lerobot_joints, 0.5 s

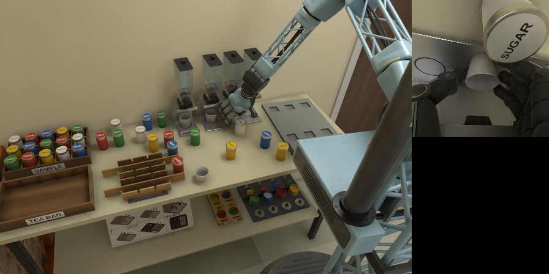R joints 7 63 31 108 -123 23 15, 741 235 49, 39 17 -91, -32 95 4, 56, tips 0 -38 176, 30 34 178, 0 41 179, -30 36 178. Torso joints 609. Base. Camera -402 600 962, 73 -15 -66, -19 -98 1
{"j1.pos": 7.0, "j2.pos": 63.4, "j3.pos": 31.4, "j4.pos": 107.9, "j5.pos": -123.4, "j6.pos": 23.1, "j7.pos": 15.4, "grip.pos": 37, "thumb_x.pos": 0.0, "thumb_y.pos": -38.1, "thumb_z.pos": 175.5, "index_x.pos": 30.3, "index_y.pos": 34.3, "index_z.pos": 177.8, "middle_x.pos": 0.0, "middle_y.pos": 40.8, "middle_z.pos": 178.5, "ring_x.pos": -30.3, "ring_y.pos": 36.2, "ring_z.pos": 177.6, "t1.pos": 609.3, "forward.pos": 0.0, "left.pos": 0.0, "turn_left.pos": 0.0}

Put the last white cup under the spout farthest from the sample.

{"j1.pos": 8.2, "j2.pos": 63.4, "j3.pos": 32.5, "j4.pos": 109.7, "j5.pos": -125.5, "j6.pos": 24.2, "j7.pos": 16.5, "grip.pos": 38, "thumb_x.pos": 0.0, "thumb_y.pos": -41.9, "thumb_z.pos": 175.5, "index_x.pos": 30.3, "index_y.pos": 39.7, "index_z.pos": 178.5, "middle_x.pos": 0.0, "middle_y.pos": 39.8, "middle_z.pos": 178.4, "ring_x.pos": -30.3, "ring_y.pos": 40.2, "ring_z.pos": 177.6, "t1.pos": 609.3, "forward.pos": 0.1, "left.pos": 0.0, "turn_left.pos": 0.0}
